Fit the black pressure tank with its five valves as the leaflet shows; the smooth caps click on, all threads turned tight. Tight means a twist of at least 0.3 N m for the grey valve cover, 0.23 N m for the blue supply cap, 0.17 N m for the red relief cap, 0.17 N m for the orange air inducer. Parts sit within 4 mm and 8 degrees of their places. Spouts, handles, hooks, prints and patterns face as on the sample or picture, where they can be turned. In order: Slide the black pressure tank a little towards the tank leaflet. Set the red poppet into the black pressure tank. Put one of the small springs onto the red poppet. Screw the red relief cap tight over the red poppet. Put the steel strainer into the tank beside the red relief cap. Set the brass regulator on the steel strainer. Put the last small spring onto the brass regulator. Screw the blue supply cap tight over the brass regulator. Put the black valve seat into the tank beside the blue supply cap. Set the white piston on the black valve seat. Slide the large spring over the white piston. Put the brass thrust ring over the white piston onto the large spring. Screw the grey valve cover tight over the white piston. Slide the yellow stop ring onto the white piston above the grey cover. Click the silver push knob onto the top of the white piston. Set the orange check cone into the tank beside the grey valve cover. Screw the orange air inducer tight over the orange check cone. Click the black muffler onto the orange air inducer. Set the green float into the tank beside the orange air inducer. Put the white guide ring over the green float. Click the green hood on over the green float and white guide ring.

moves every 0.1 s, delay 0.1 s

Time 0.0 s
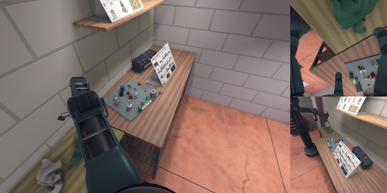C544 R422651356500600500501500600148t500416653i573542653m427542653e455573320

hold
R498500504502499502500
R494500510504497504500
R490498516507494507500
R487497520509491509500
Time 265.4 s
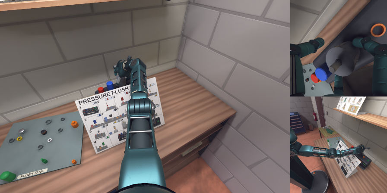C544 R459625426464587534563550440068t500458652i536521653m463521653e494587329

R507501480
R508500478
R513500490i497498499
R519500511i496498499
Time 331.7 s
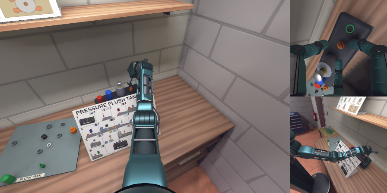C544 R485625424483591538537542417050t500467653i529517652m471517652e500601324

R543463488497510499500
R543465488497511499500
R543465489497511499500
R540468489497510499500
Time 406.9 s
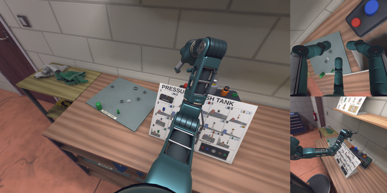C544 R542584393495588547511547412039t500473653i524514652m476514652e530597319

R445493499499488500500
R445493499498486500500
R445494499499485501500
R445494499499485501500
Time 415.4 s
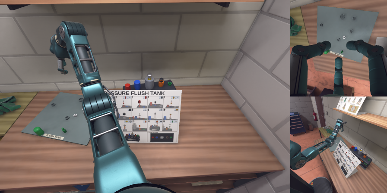C544 R408581391467591523576540448039t500473653i524514652m476514652e462578324

R493508489500497500500
R490525482500496499500t500507498i491495497m509495497
R488539477499496499500t500501500i499499500m501500500
R487545475499496499500
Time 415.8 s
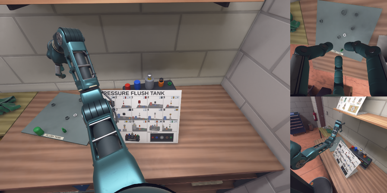C544 R405586385466592522578540452025t500479652i518510651m482510651e461583321

R486548475500495500500
R486548476500495500500
R487547476499495499500
R487548475499495499500
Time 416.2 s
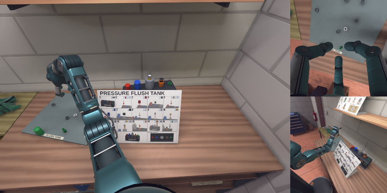C544 R399606375465592519581539457030t500477652i520511652m480512652e459601314

R487548475500494500500
R487548475500494500500
R487547475499495499500
R487547476499495499500
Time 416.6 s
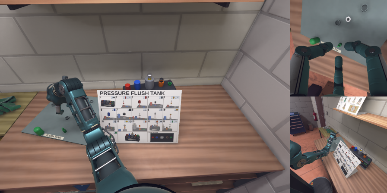C544 R393626364465592516585539463030t500477652i520512652m480512652e460615304

R487547477500495499500
R489546479500495500500
R492539485
R496528492500498500500
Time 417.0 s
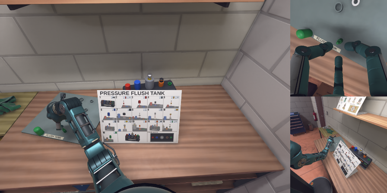C544 R388646355465593513587537469030t500477652i520512652m480512652e461624295

R498515497
R500505499
hold
hold
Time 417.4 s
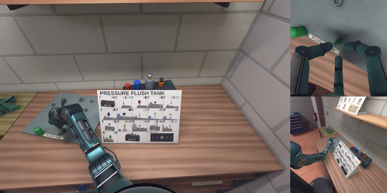C544 R387652353465593513588537470030t500477652i520512652m480512652e462627292

hold
R496505501
R491511503
R486515504
R484516505
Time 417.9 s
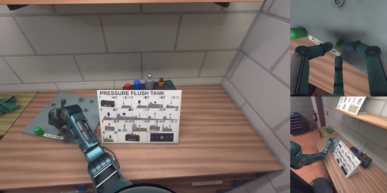C544 R385655354465593512588537470030t500477652i520512652m480512652e461626293

R489516503
R496513502
R500508500
hold
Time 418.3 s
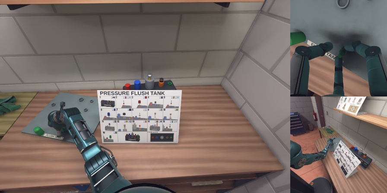C544 R381661355465593512588537470030t500477652i520512652m480512652e459624293

hold
hold
Rt500505500i496498500m504498500
Rt500511500i491495500m509495500
Rt500511500i490494500m510494500
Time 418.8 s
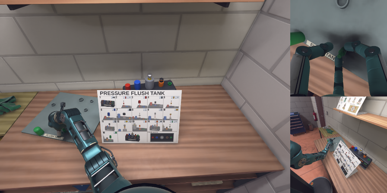C544 R381661355465593513588537470026t500480653i518511652m481511652e459624293

Rt500505500i496498500m506497500
Rt500501499i498499499m502499499
Rt500502498i494497496m506497496
Rt500503498i493496496m507496496
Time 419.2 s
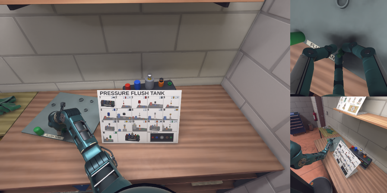C544 R381661355465593513588537470014t500488652i514508653m486508653e459624293

R500498501i493496496
R503489504499501500500
R508477508500503500500
R517468516500507500500
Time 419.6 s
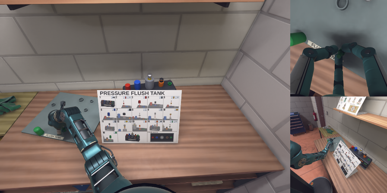C544 R382658356465593512587537469011t500490650i514508652m486508652e459624294

R525464523500510500500
R530462529500511500500
R531463531500512500500
R532465531500512500500
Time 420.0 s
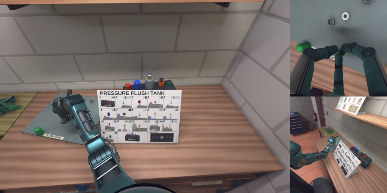C544 R394641368467593518581538455011t500490650i514508652m486508652e462621300

R532467531500512500500
R534469532500511500500
R535470534500511500500
R536472535500511500500
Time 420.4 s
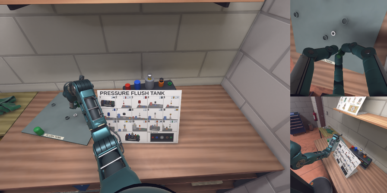C544 R409628382470593523572538442011t500490650i514508652m486508652e466614308

R537475534500510499500
R539478533500509499500
R542480531500509500500
R546482526500508500500
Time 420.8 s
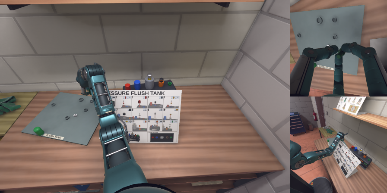C544 R423619394474593526565537434011t500490650i514508652m486508652e470608314

R550484522500508500500
R552485516501507500500
R554486510500507500500
R554488504500507500500
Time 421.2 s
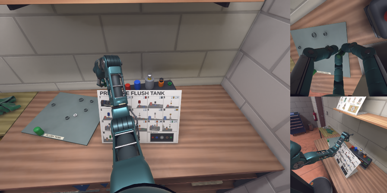C544 R445612402476593530557538427011t500490650i514508652m486508652e479604320

R554488501500507499500
R555489499500506499500
R556490499500506500500
R556492499500507500500
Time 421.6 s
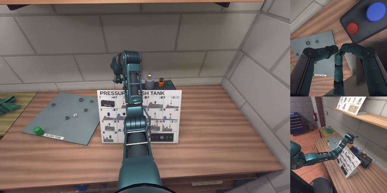C544 R471607403480593532549538421011t500490650i514508652m486508652e494605322

R556494500500508500500
R556496501500508500500
R556498503499508499500
R556501506499508499500
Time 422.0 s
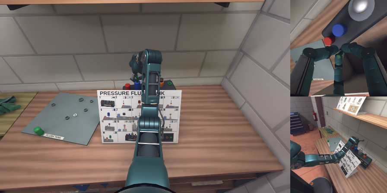C544 R492605402483593534541538417011t500490650i514508652m486508652e503605322

R555505509500509500500
R554510513500510500500
R552513516500510500500
R550516519500510500500
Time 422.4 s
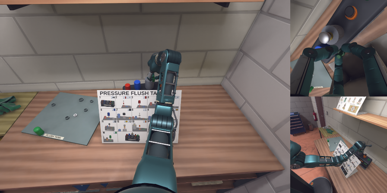C544 R515608407488593535529537412011t500490650i514508652m486508652e514603321

R548519521501510499500
R545523523501509499500
R541525523501509499500
R530524518500507500500
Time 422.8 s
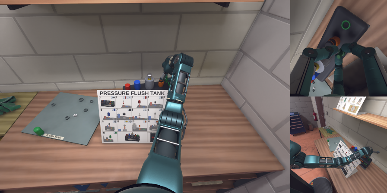C544 R535616415493593536517537409011t500490650i514508652m486508652e523599322

R519521512500505500500
R508512506
R502504502501501499500
hold
